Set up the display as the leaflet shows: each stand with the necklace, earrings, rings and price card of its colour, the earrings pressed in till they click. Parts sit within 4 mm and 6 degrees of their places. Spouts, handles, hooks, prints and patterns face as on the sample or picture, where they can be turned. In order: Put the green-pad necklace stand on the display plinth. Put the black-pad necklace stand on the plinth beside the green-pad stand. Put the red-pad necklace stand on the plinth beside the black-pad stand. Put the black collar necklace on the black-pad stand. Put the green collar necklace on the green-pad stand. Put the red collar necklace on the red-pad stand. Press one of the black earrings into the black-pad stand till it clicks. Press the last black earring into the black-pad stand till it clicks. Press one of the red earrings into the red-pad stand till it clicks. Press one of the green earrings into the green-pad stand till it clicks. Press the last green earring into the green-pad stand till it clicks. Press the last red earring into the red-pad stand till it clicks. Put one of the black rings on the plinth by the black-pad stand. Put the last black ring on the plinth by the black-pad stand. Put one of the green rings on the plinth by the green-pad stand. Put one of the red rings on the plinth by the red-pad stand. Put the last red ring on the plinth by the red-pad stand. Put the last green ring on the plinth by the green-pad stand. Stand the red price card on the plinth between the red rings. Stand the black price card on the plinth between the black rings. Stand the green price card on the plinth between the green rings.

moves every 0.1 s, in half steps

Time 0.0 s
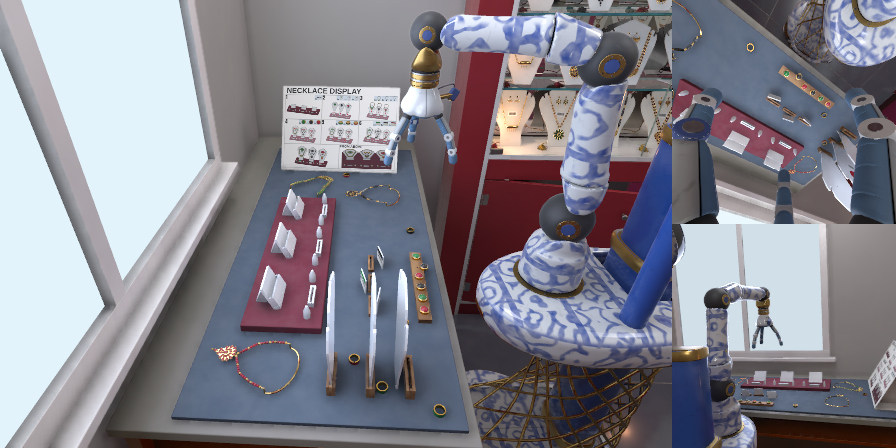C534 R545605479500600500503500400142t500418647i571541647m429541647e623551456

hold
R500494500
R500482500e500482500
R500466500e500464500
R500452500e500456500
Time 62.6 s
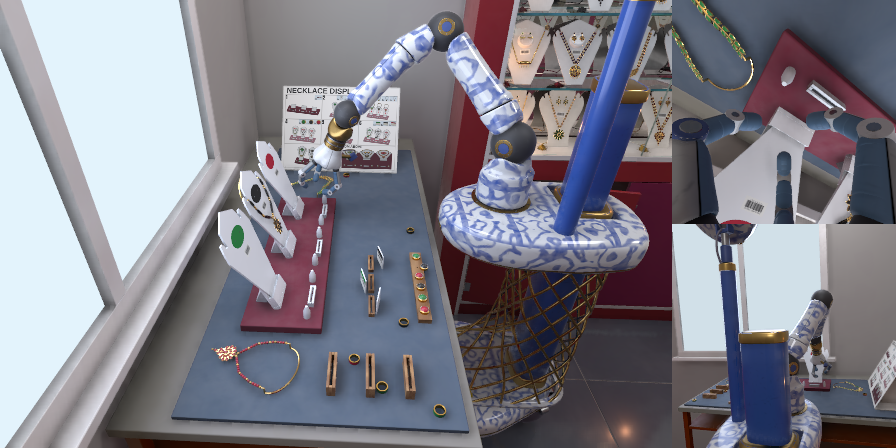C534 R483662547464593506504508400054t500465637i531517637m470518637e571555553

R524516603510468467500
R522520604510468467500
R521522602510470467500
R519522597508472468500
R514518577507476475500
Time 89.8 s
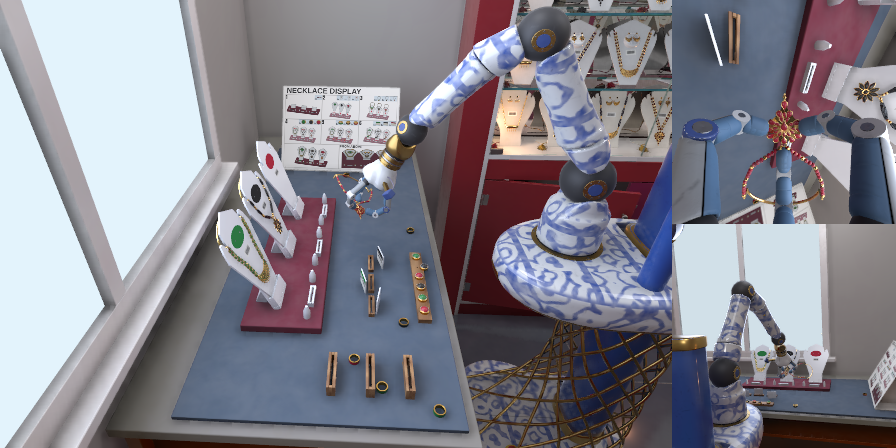C534 R513654497451587503419453535036t500473632i523512632m479512632e599543473

R485496511507492501500
R467490525517480504500
R448486540527468506500
R433482551533460510500
R421478559538454512500
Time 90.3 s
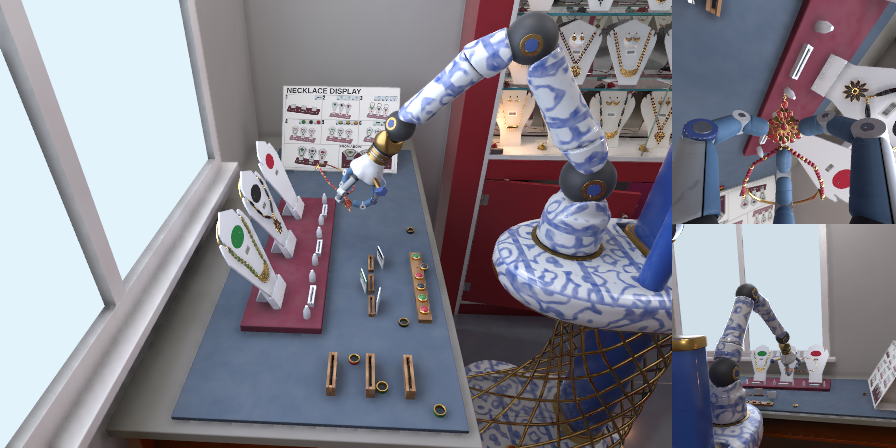C534 R502651506446584507416446508036t500473632i523512632m479512632e594546478

R415476564542448512500
R413476567543446514500
R413476567543448514500
R413476567543448514500
R413476565543448514500
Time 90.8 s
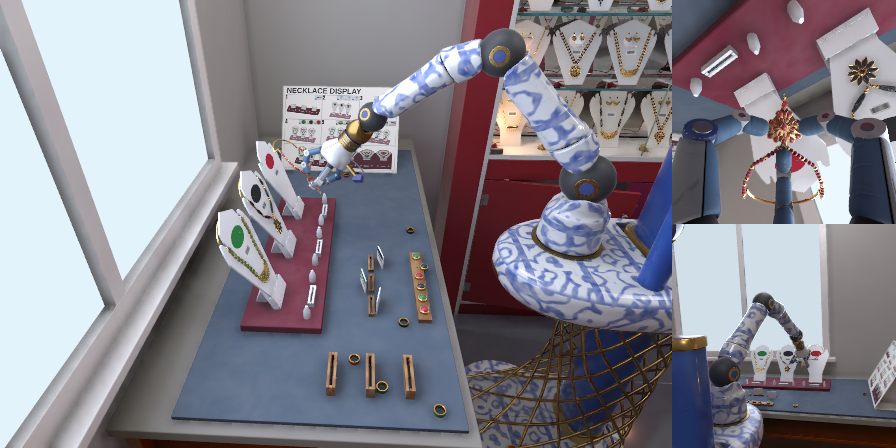C534 R479645523434574509433447448036t500473632i523512632m479512632e586557493

R419478564541452513500
R429480557536458512500
R446484541526468510500
R464488527518478507500
R481494513509488505500
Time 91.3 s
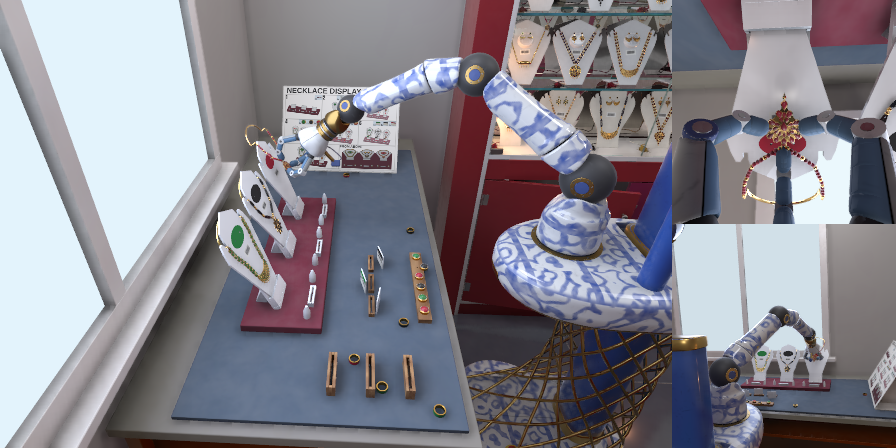C534 R462640536426567505460462416036t500473632i523512632m479512632e581571506

hold
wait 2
R500498500m507496496
hold
R500498500
R499498498
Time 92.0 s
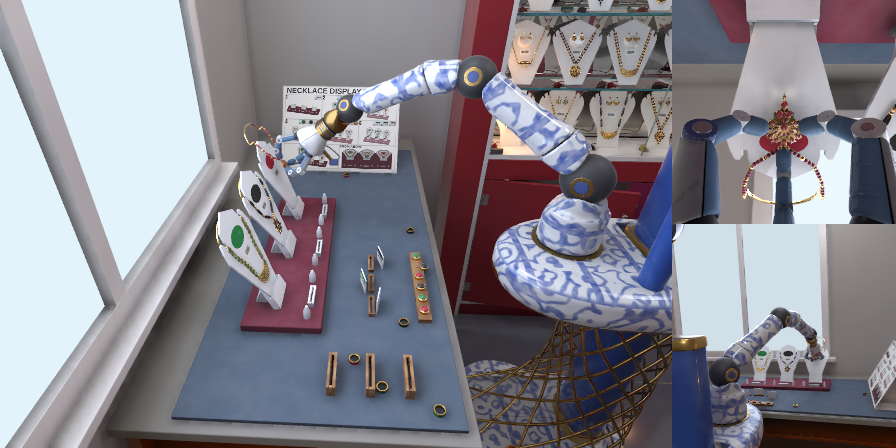C534 R461640537425566504462462416036t500473632i523512632m479512632e581572508

hold
R500498500
hold
R500502500
R503516501503500501500
R507530501
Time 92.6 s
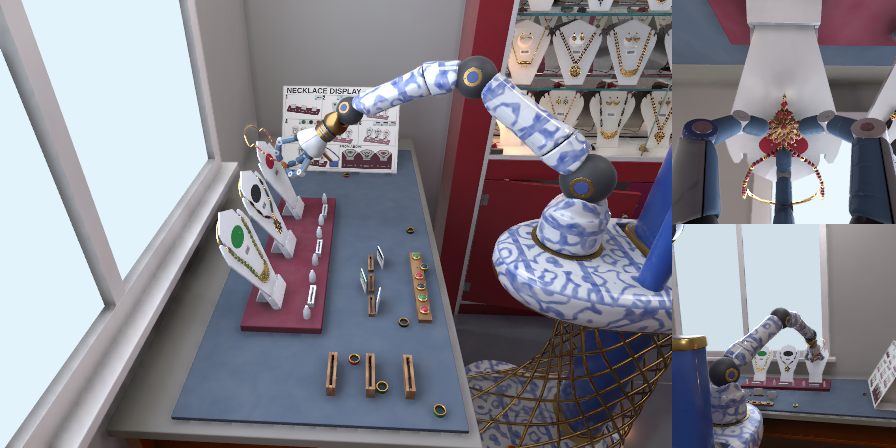C534 R461642537425565505462463415036t500473632i523512632m479512632e581572508

R509538500501500502500
R509540500502498504500
R511538500
R513532499
R510530498501500502500
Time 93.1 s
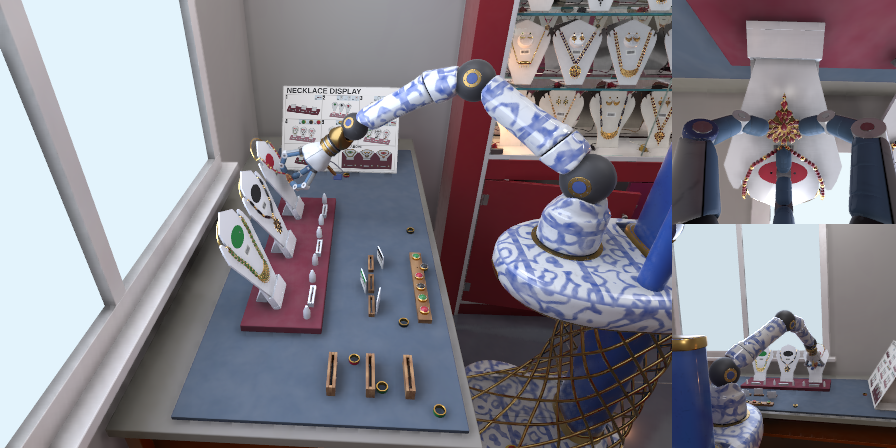C534 R464652536423564505464463414036t500473632i523512632m479512632e582575513

R506530499501500506500
R500528500500500511500
R496522502499500513500t500508496i489492493m506496497
R491516500500500515500
R491510500500500515500
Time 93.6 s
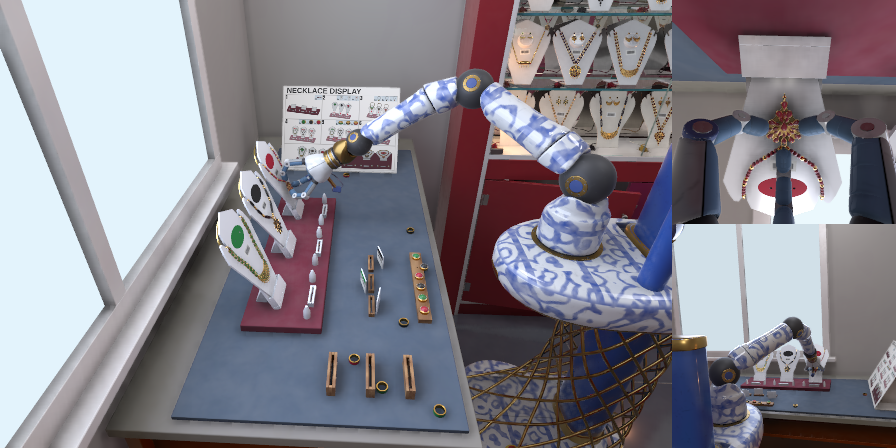C534 R463658537417555505468460414036t500473632i523512632m478512632e586583522

R494504501
hold
hold
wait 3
Rt500504498i495496497m503498498
Rt500501500i499500500m501500500
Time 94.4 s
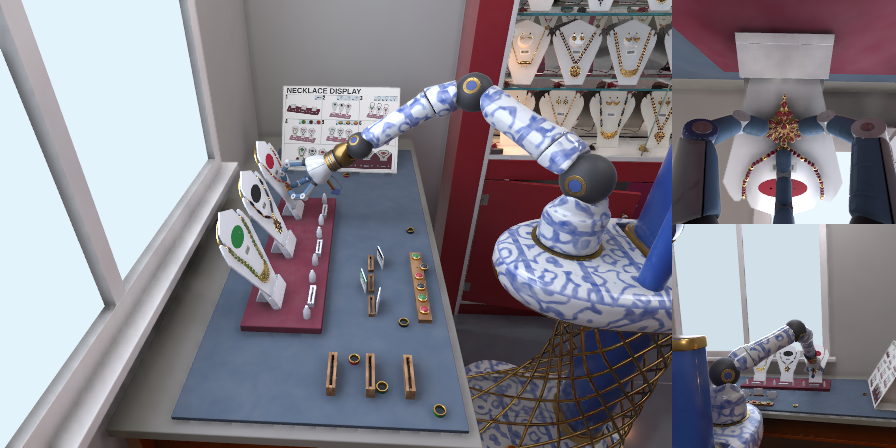C534 R462658537416553505469459414036t500473632i523512632m478512632e587586524

Rt500499500i501500500m499500500
Rt500498500i502501500m498501500
Rt500497500i502501500m498501500
Rt500497500i503502500m497502500
Rt500496500i503502500m495503500
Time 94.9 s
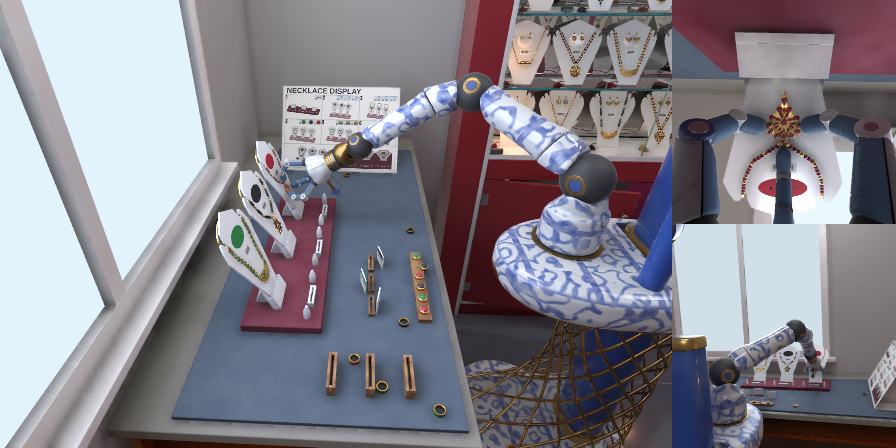C534 R462658537416553505469459414043t500470632i526514632m475514633e587586524

Ri502502500
hold
hold
R517490499t500503500i497499500m503499500
R535480495t500505500i496498500m505498500
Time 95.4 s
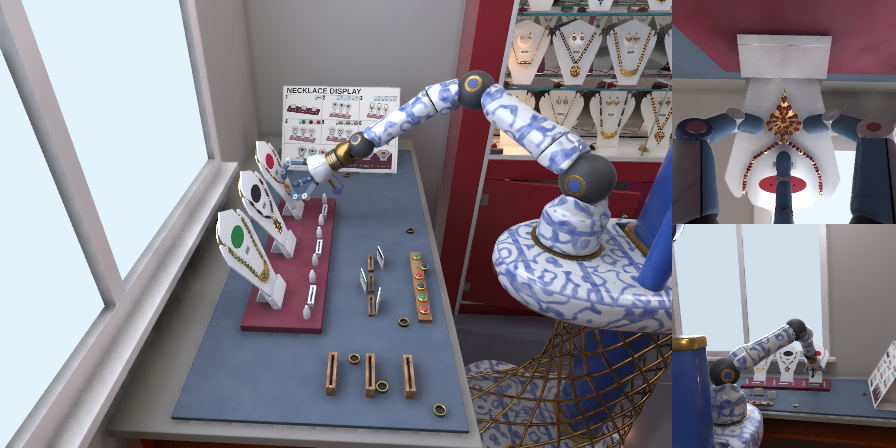C534 R465657537416553506468459414045t500469633i526515632m473515633e588585525

R553476487500500496500i496498500
R564482476500500489500i496498500m504498500
R571494458498500481500t500501500i499500500m501500500
R578508444498500475500t500504499i497498498m503498498
R579514437498500470500t500502500i498499500m502499500
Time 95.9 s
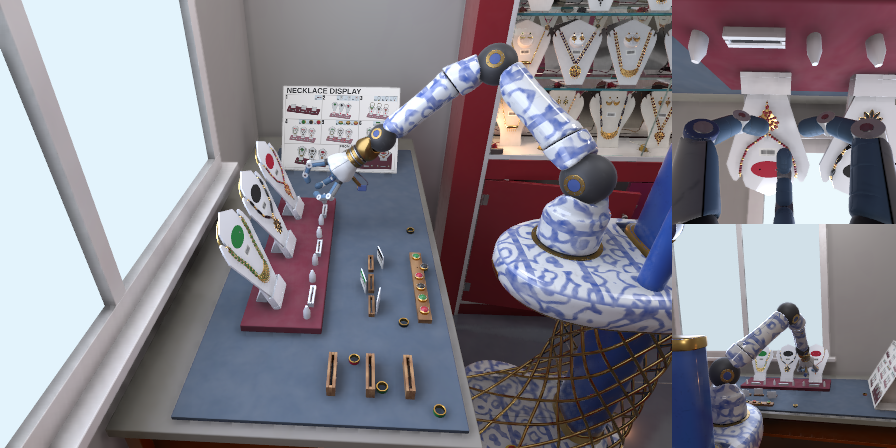C534 R483656526424565505463463415035t500474632i522512632m478513632e596567519

R578514435498500470500i498499499m502499499
R578514435498502470500t500503499i494497498m506497498
R579514437498502470500t500500499i499500500m500499500
R579512437498500470500t500503499i496498499m504498499
R579514437495500469500t500500501i503501502m498501502e498456402
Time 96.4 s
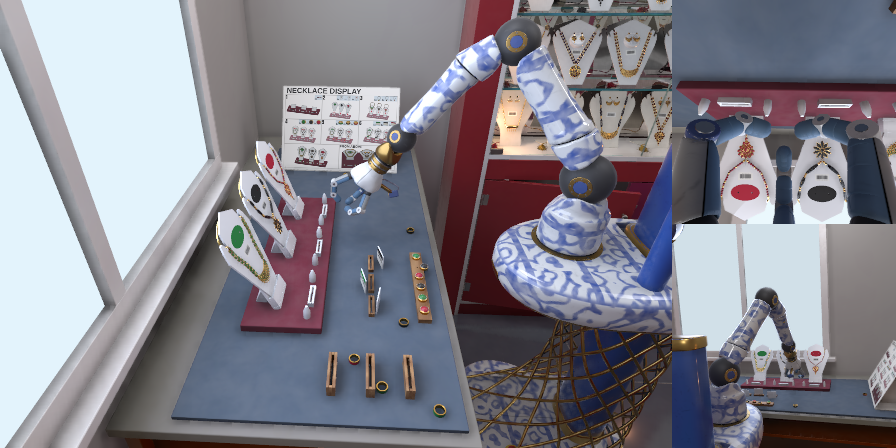C534 R505660509443582504454473415027t500477631i518510631m482510631e597551498

R578514435495502469500e498464400
R578514433498502470500
R578514435498500470500
R577514436498500470500
R577516436498500470500m499500500
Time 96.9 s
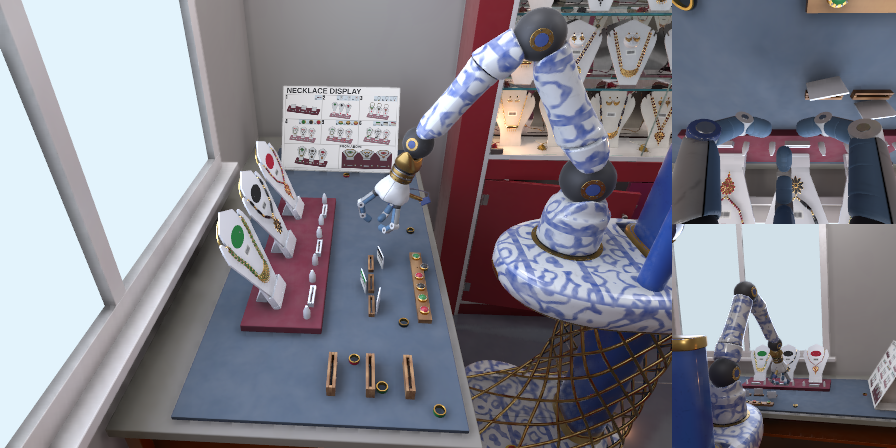C534 R527664491466594502448483416031t500476632i521512632m480512633e598543476

R578516433498500470500
R578516435498500470500
R577516436498502470500
R573514437498502470500
R566514442499500472500
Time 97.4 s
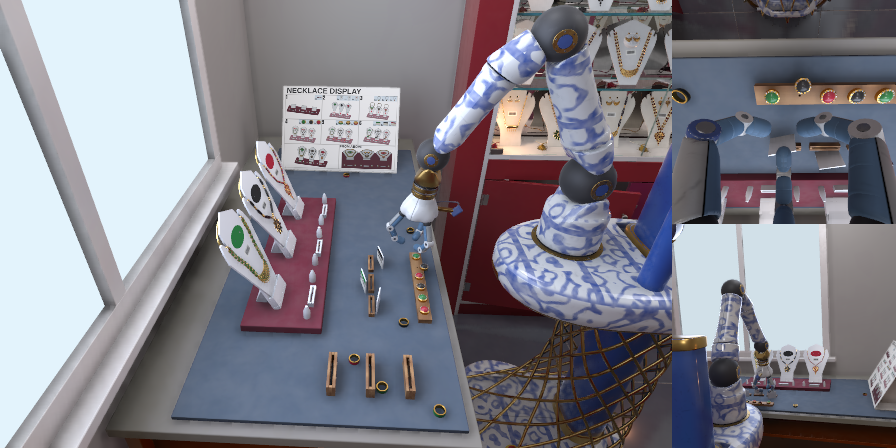C534 R548669474490600501445496417032t500476632i521512633m479512633e602541464

R553512457499500478500
R536508469498500486500
R519502483498500490500
hold
R500500500
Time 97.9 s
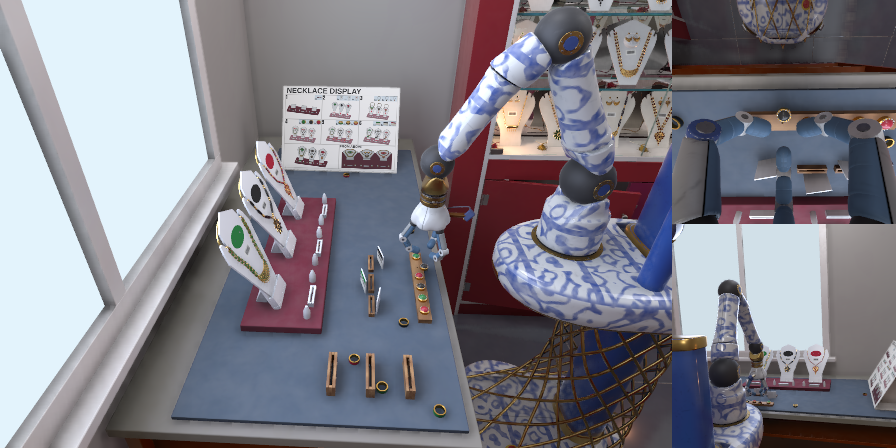C534 R555670469500600500444500417032t500476632i521512633m479512633e602541460

hold
hold
hold
R500516500
R499532503
R499538503
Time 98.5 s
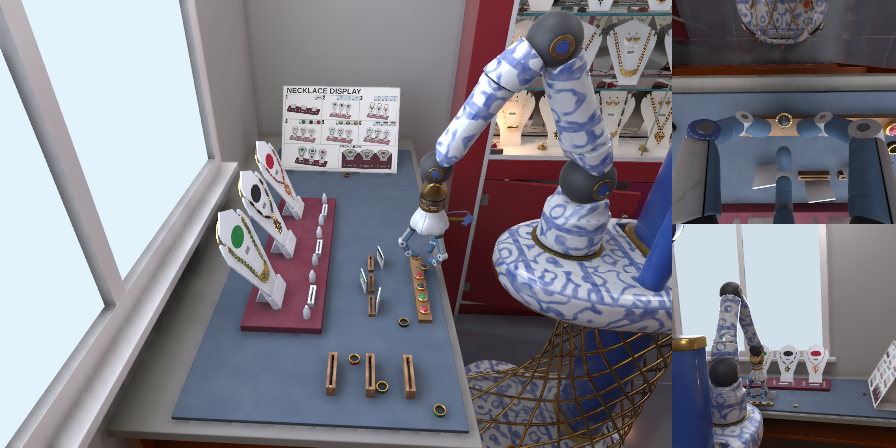C534 R555675469501600500444500417032t500476632i521512633m479512633e599543460

R501538502
R500534500
R500526500
R500514500
hold
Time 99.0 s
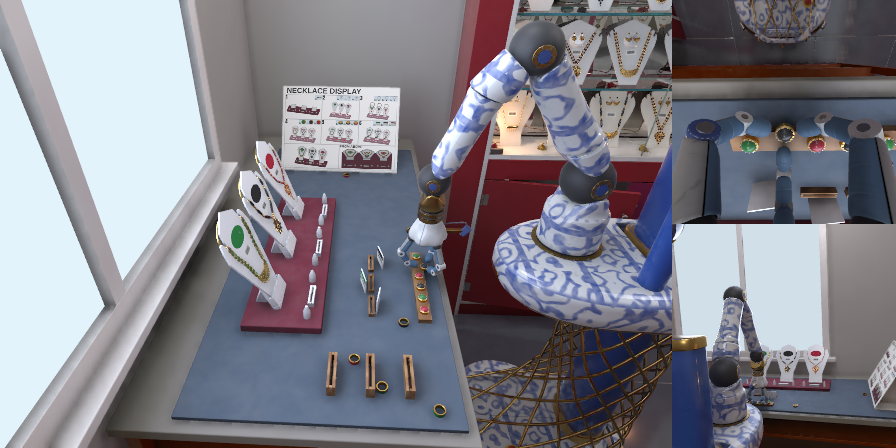C534 R555682469501600500444500417032t500476632i521512633m479512633e592547461

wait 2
Rt500505500i496498500m505498500
hold
Rt500504500i496498500m505498500
Rt500503500i496498500m504497500
Rt500503500i496498500m504497500
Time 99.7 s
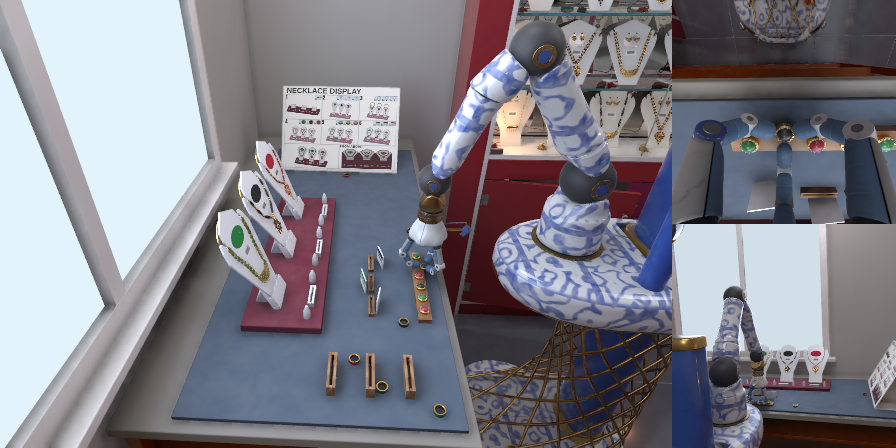C534 R555682469500600500444500417021t500481632i516509633m485509633e592547461

Rt500503500i496498500m504497500
Rt500504500i496497500m505497500
Rt500499500i499500500m501500500
Rt500503498i494497496m506497496
Rt500507495i489494492m510494492
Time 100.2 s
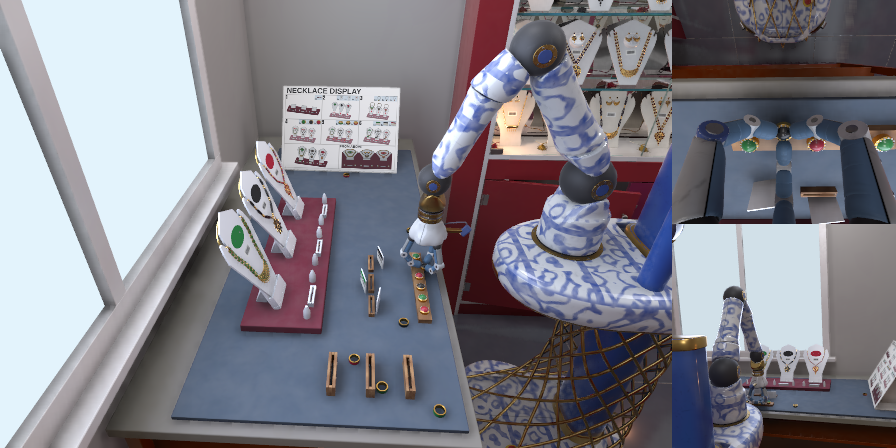C534 R555681469500600500444500417016t500483633i514508633m487507633e592547461

Rt500510493i486492489m514492489
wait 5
R501502502
hold
hold
R500488500
R498472501501500502500
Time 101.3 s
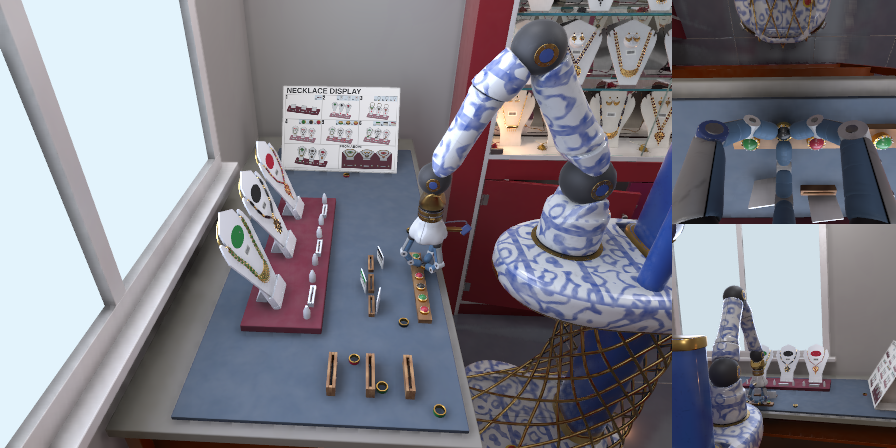C534 R555680469500600500444500417016t500483633i514508633m487507633e593546461

R490456502500500504500
R475448507500500509500e537478495
R446452515502500519500
R419460520503498527500
R406464524502500530500
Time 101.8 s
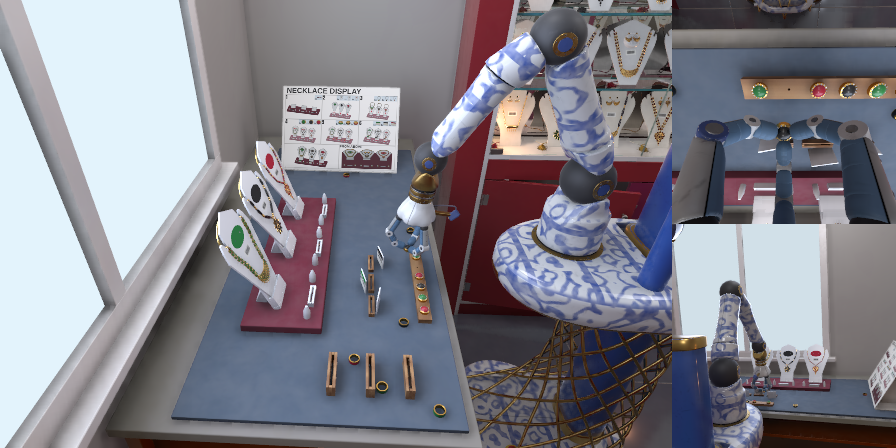C534 R541668473484599501445492417016t500483633i514508633m487507633e600542461

R406464524501500532500
R408464523501500532500
R406462524504500533500
R406464524504500533500
R406464524502500534500
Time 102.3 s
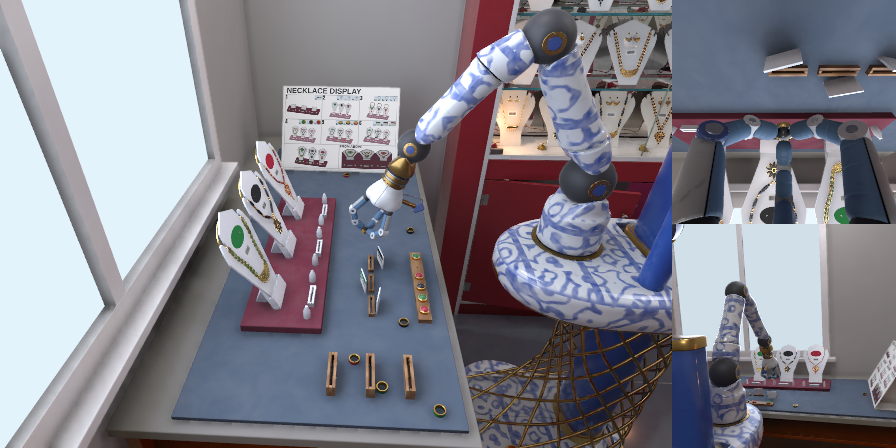C534 R514658479457590503450478416016t500483633i514508633m487507633e598543466

R407466526501500532500
R406466524503498531500
R405466522504498533500
R405464522502500534500
R406464524502500534500
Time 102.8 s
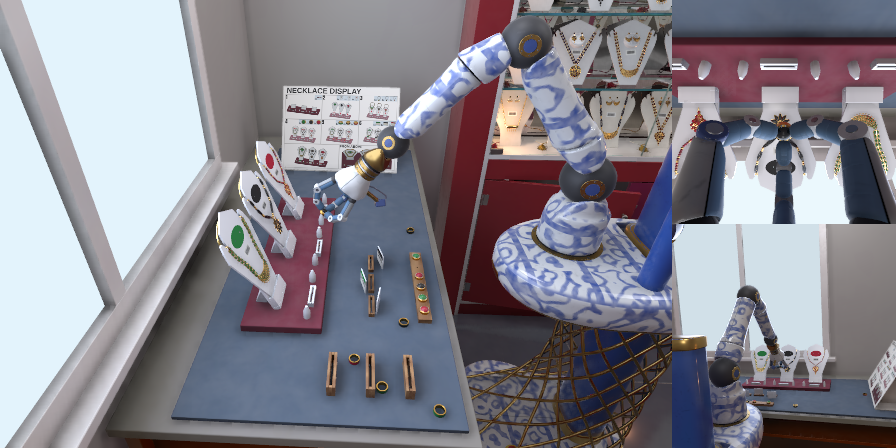C534 R488648486433574504458467416016t500483633i514508633m487507633e592547477

R405464522502500534500
R405466522502500534500
R405466522502498534500
R409468521501498532500e467550558
R417470519502500530500e468552551
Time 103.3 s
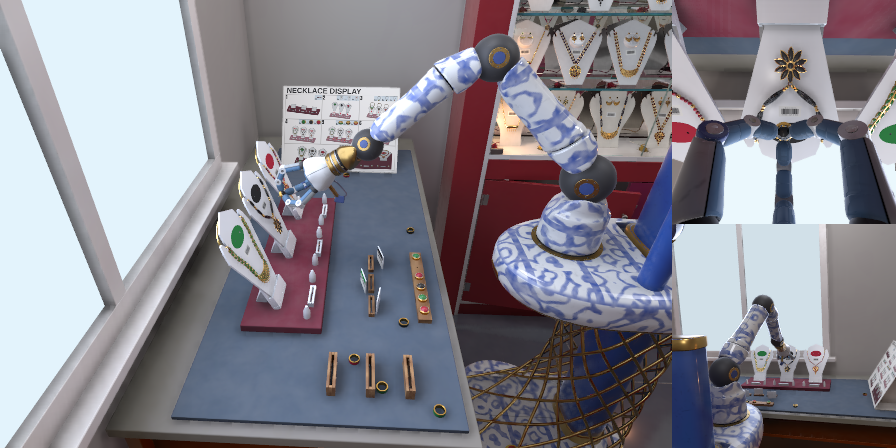C534 R462638492415552505469457415015t500483633i514508633m487507633e584557490

R435476516502500523500e475544537
R455484511501500517500e483532525
R478492505e489518516
R494498501500500504500e497508508
Re500502504
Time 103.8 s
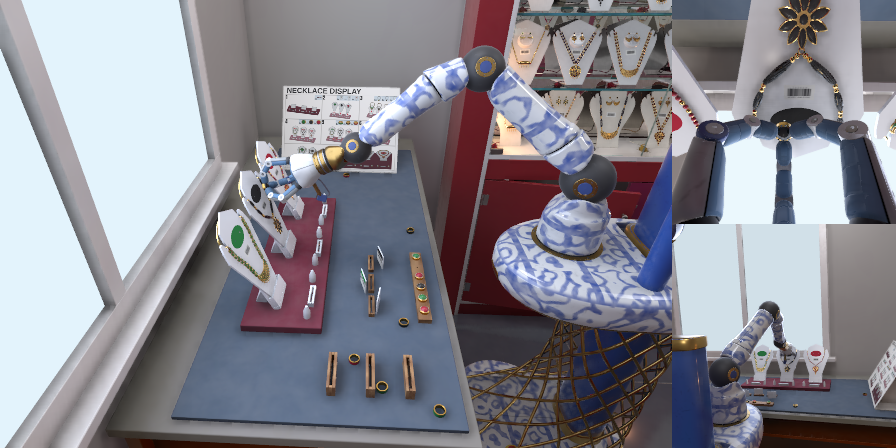C534 R454635494410543506473455415015t500483633i514508633m487507633e580564495

hold
hold
R493504499
R487506499498498501500
R487506499
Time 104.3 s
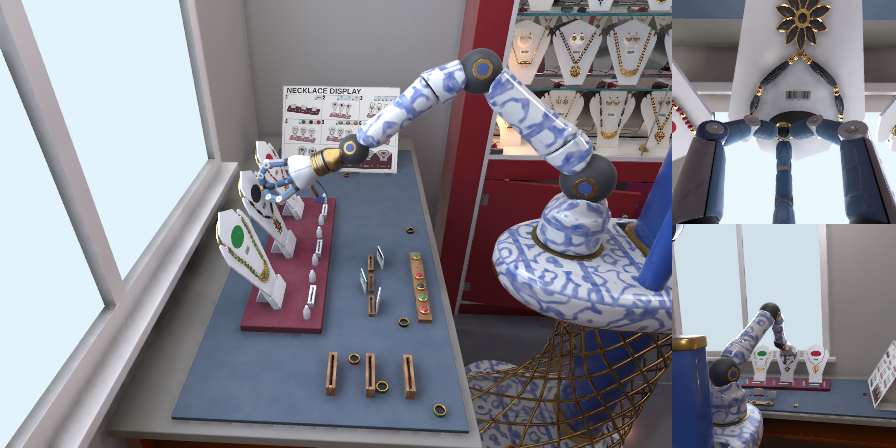C534 R452636494410542505474454415015t500483633i514508633m487507633e579566496

R492502501
R493502499
R494502501t500509494i485493488m513491488
hold
R500500500
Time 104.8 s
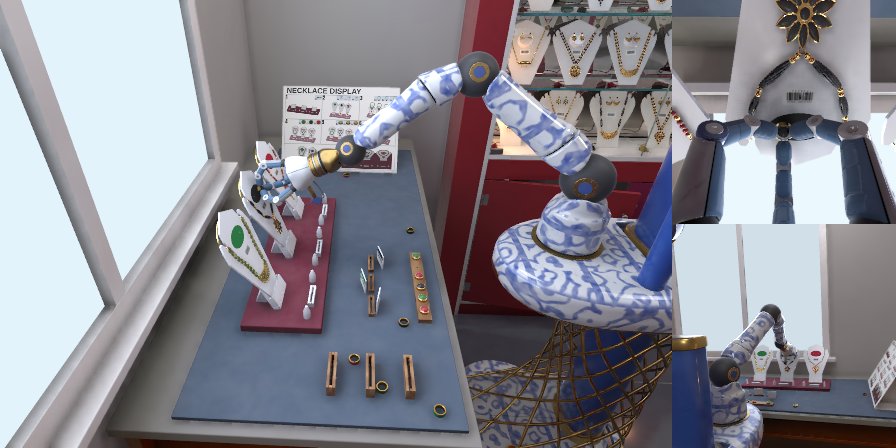C534 R451636494409542505474454415016t500483633i514508633m487507633e577567496

hold
hold
R496500500
R494502501
R491504500
R491504500
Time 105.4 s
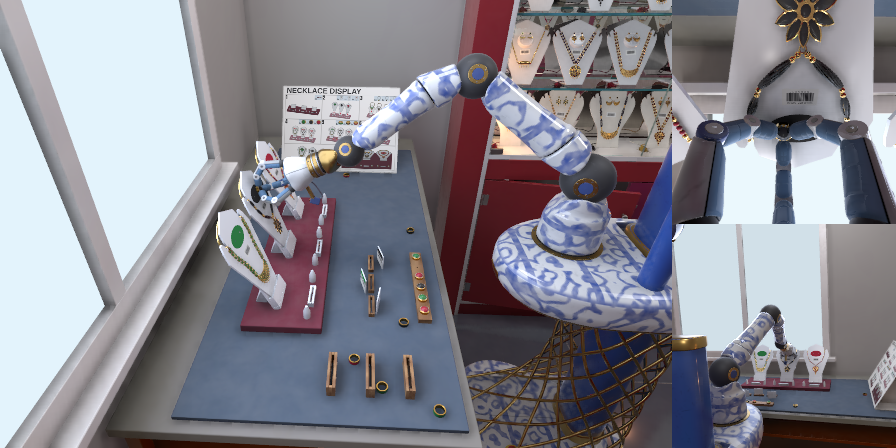C534 R450637494409542505474454415016t500483633i514508633m487507633e576568496

hold
hold
R502500499
R506498499
R506498499
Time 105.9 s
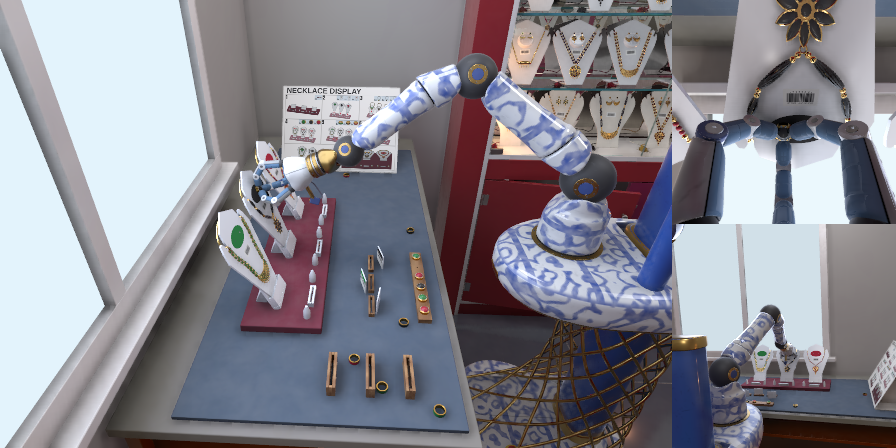C534 R450637494409542505474454415016t500483632i514508633m487507633e577568496

hold
hold
hold
R500500500t500505497i493496495m508495494
Rt500499500i499500500m501500500
Ri501500500m499500500
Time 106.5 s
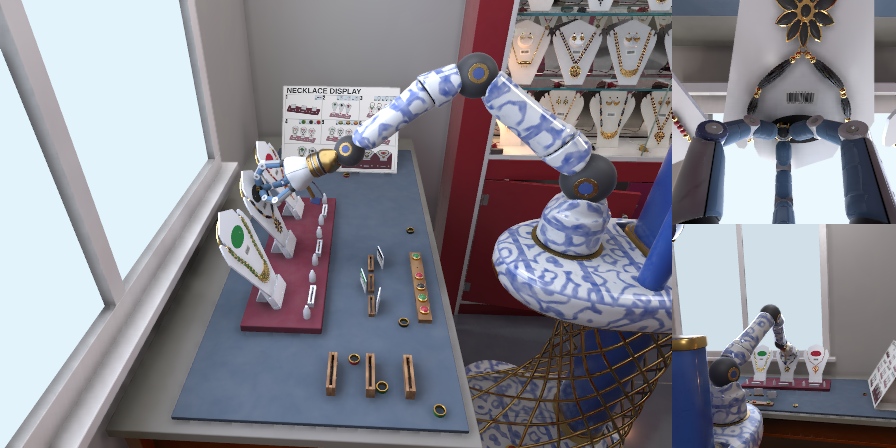C534 R450637494409542505474454415016t500483632i514508633m487507633e577568496

R500500500t500498500i502501500m498501500
Rt500497500i503502500m498501500
Rt500496500i504503500m494504500
R500500500m495503499
R504498500t500499500i502501500m497502499
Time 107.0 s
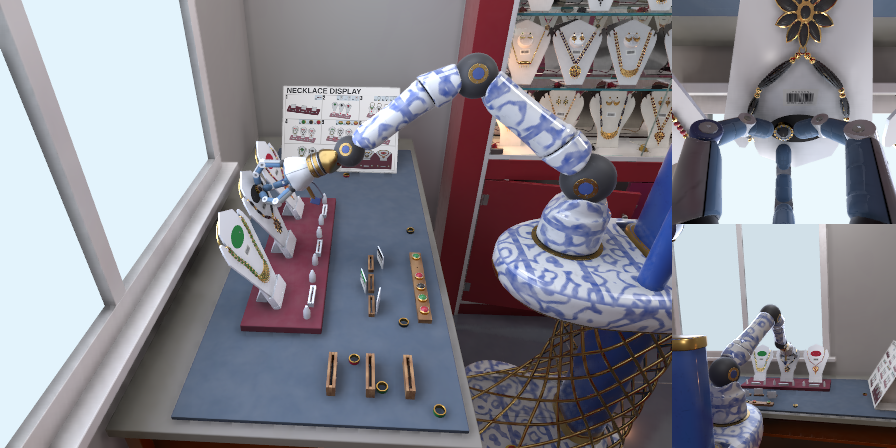C534 R450637494409542505474454415026t500479632i518511633m482510633e577568496

R523490498t500497500i503502500m497502499
R548484494501500497500m498502500
R570490485500500489500i502501500
R583506470499500478500
R590522460498500470500
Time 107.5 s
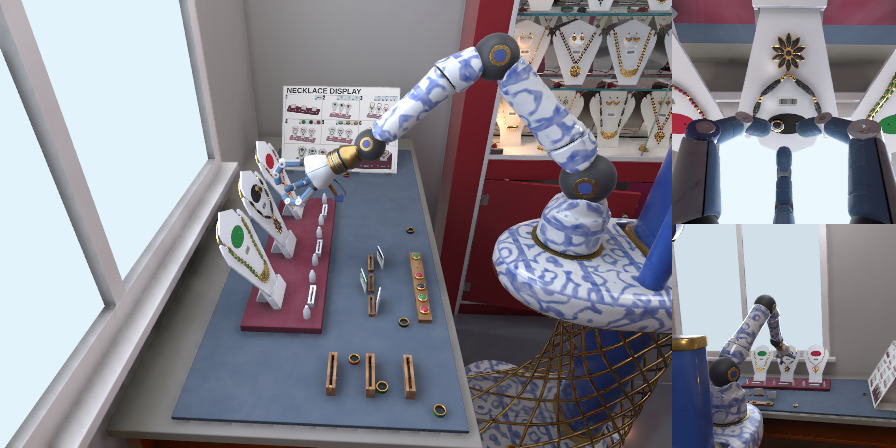C534 R467636489414551504470457415032t500476632i520512633m480512633e585557492

R593532457498500466500
R593536457497502464500
R592536455497502464500
R592536455498500466500
R592536455498500466500
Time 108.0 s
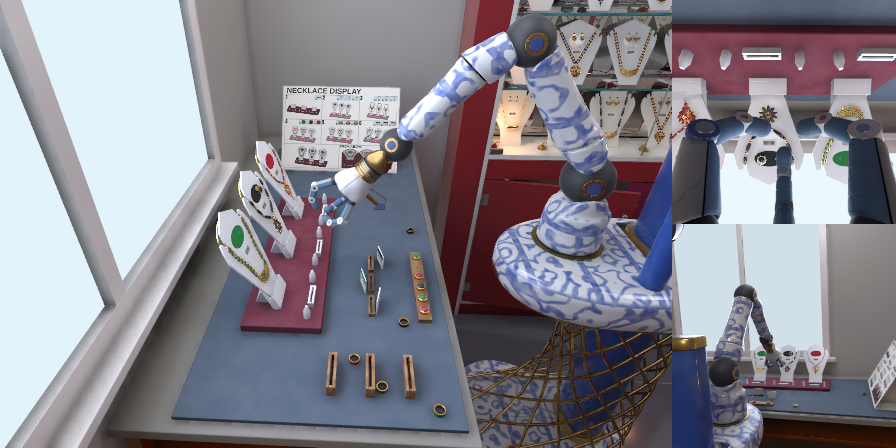C534 R492647477434575503458467415032t500476632i520512633m479512633e593546474

R590536456497502464500
R592536455497502464500
R592536455497502464500
R590536456497500464500
R589536454498500466500e516500452
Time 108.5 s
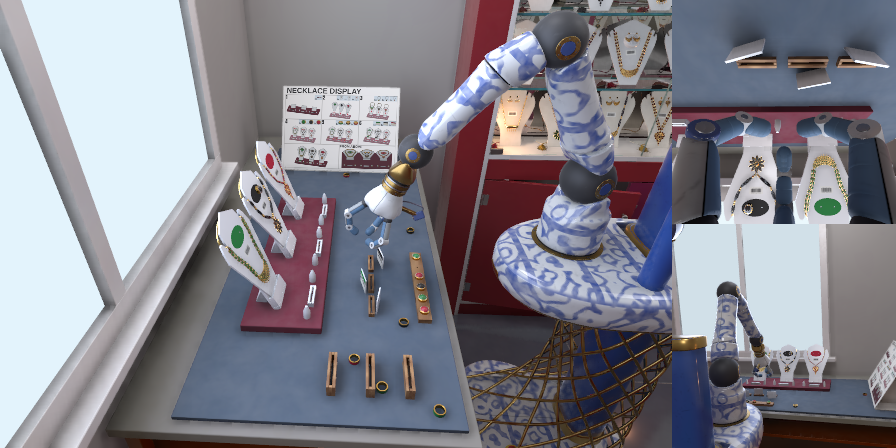C534 R517657465460592502449479416032t500476632i520512633m479512633e599542458

R592538455498500466500
R591538453497500464500
R589538454499500463500
R585538456500500465500
R579534461499500468500
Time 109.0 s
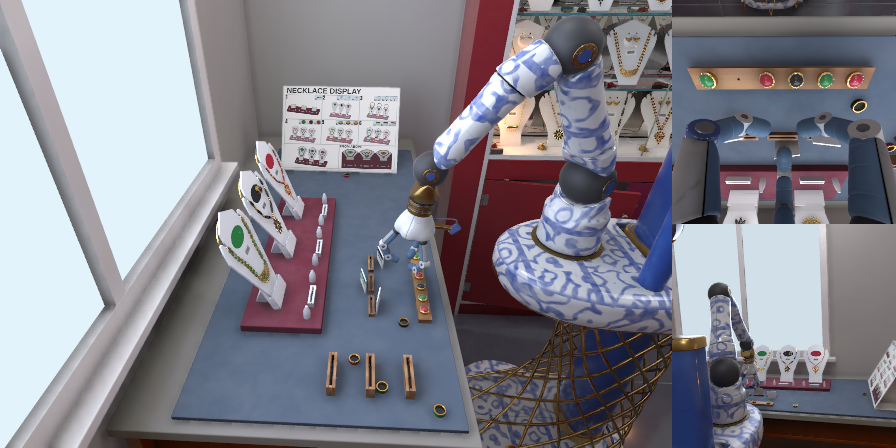C534 R542668453489599501445495417032t500476632i520512633m479512633e602543449

R561526471498502475500
R541516480499500483500
R521508488
R507502497498500496500
R500500500
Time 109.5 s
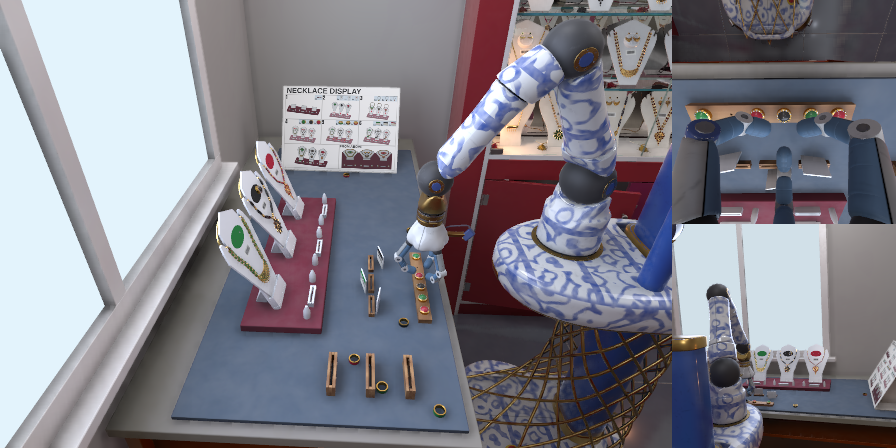C534 R550671450500600500445500417032t500476632i520512633m479512633e601544447

hold
R500504500
R500516500
R501530502
R501538502
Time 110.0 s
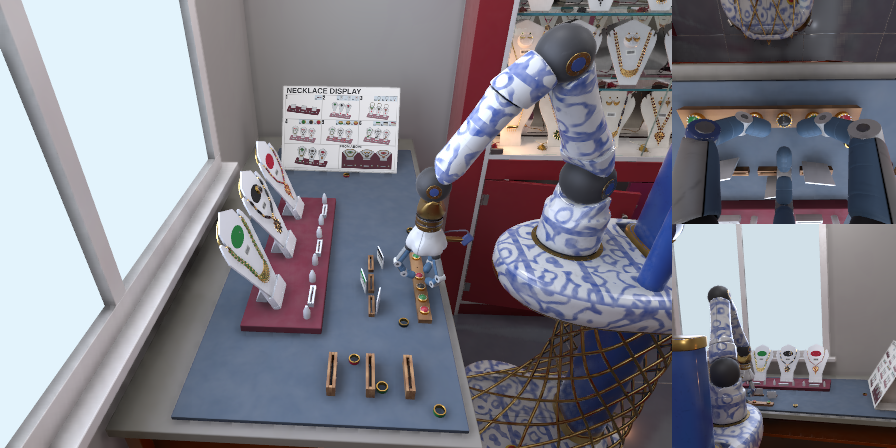C534 R550675450500600500445500417032t500476632i520512633m479512633e598546446

R501536502
R500532500
R500526500
hold
hold
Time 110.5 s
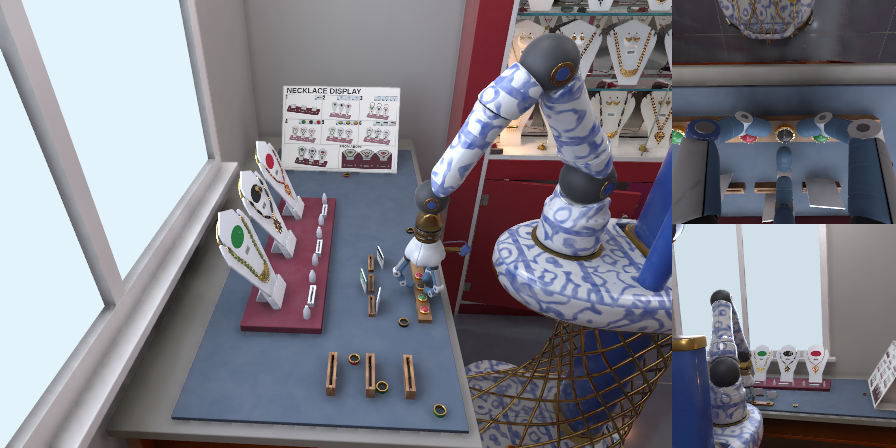C534 R550682450500600500445500417032t500476632i520512633m479512633e592549446

R500500500
hold
Rt500504500i497498500m503498500
Rt500506500i496497500m504497500
Ri496497500m504497500
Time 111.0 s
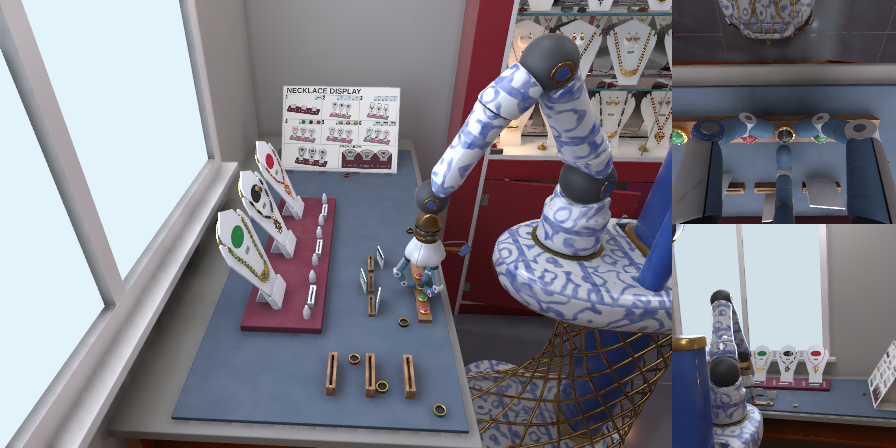C534 R550682450500600500445500417024t500480632i518510633m482510633e592549446

Rt500504500i495497500m504497500
Rt500503500i495498500m504498500
Rt500503500i495498500m505498500
Rt500504500i499500500m501500500
Rt500499500i499499499m501500499
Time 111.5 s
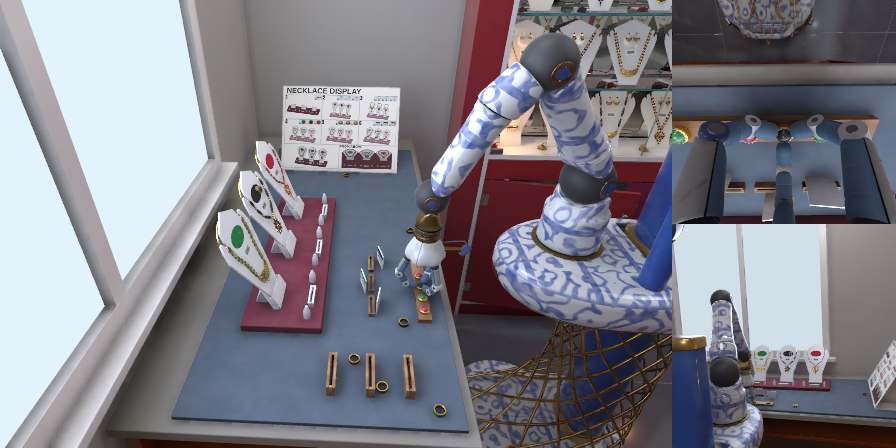C534 R550682450500600500445500417017t500485633i514508634m485509633e592549446

Rt500502498i494497496m506497496
hold
Rt500503498
Ri493497497
Rt500504498i493496496m507496496
Rt500505497i492496495
Ri491496495m508495495
R500496500
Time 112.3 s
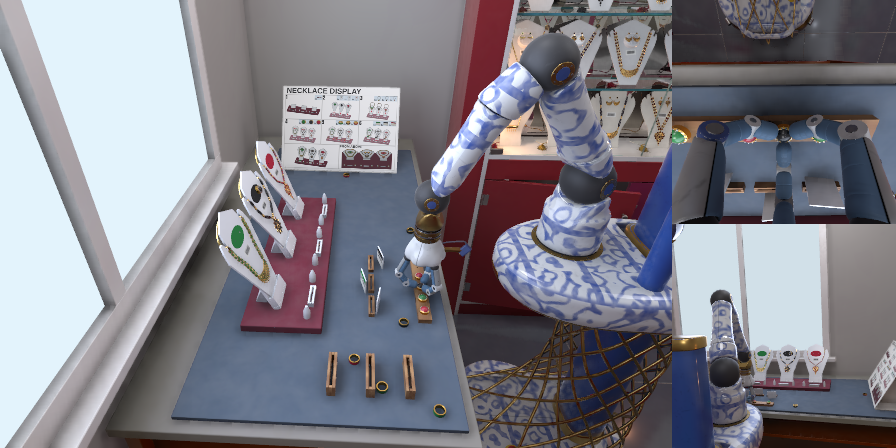C534 R550682450500600500445500417016t500484632i514507633m486508633e592549446

R500484500t500506496i490495494m510494494
R496470502t500507496i489495493m510494493e523486492
R489456505502500504500t500507495i488494492m511494492e531480497
R474450509502500510500e532478508
R446452522502500519500t500508494i487494490m512493491e522482514
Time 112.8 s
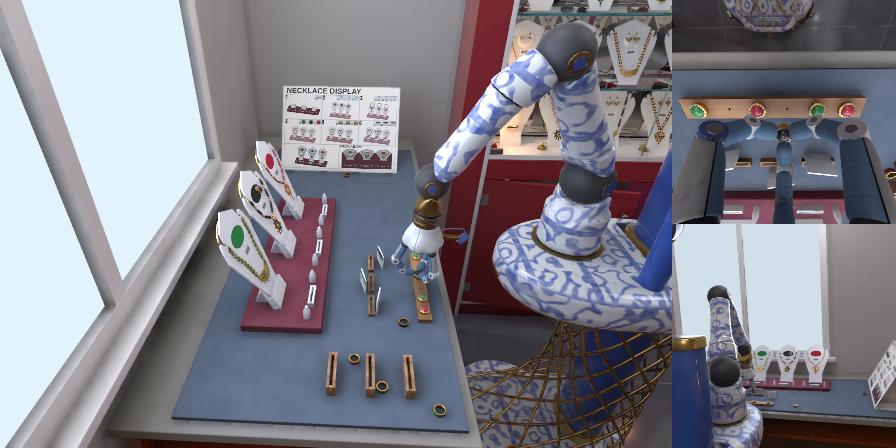C534 R547673451496600500445498417016t500484632i514507633m486508633e598545446

R422460530501500528500e509490516
R411464535501500532500t500509494i485493489m513492490
R411464535501500532500
R411464535503500531500
R410464533504500533500
